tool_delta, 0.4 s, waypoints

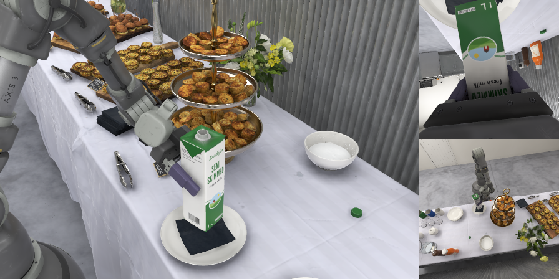R -9 531 646, 69 46 -57, 63 1 77, 70. Camera 703, 0 55 83, 100 0 0

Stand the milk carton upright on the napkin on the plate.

R522500512500501501493
